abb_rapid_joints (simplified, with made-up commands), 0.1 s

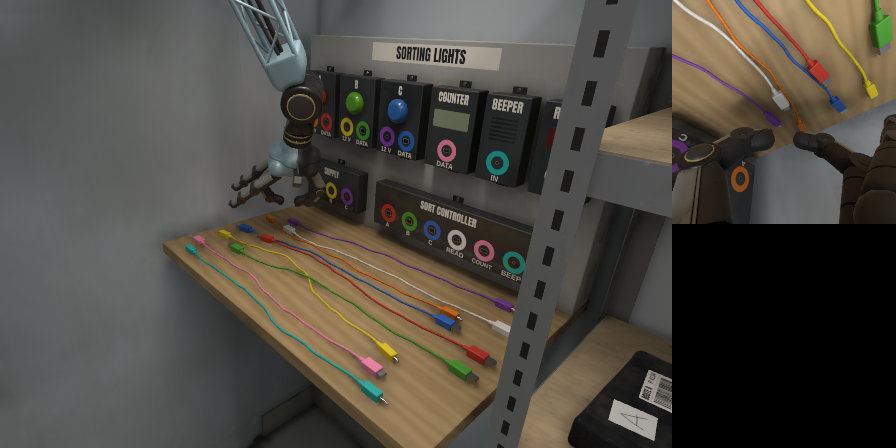R joints -24 63 -11 89 -116 -31 -5, 775 297 71, 9 35 -93, -85 51 11, 22, tips 0 -24 158, 30 125 157, 0 21 160, -30 125 157. Torso joints 740. Camera 255 -535 447, 57 71 -40, 79 -62 3
MoveAbsJ [-24.0,63.0,-11.4,89.5,-116.3,-31.2,-4.9], v10, fine, tool0;
g_MoveTo 21.7;
Set_thumb [0.0,-23.6,157.9];
Set_index [30.3,124.9,156.7];
Set_middle [0.0,21.4,160.0];
Set_ring [-30.3,125.0,156.7];
Set_torso [740.2];

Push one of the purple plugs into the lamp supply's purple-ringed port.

MoveAbsJ [-23.2,65.4,-11.9,84.2,-121.2,-37.4,-8.4], v300, fine, tool0;
g_MoveTo 21.5;
Set_thumb [0.0,-23.5,157.9];
Set_index [30.3,124.3,157.4];
Set_middle [0.0,21.6,160.1];
Set_ring [-30.3,125.5,156.7];
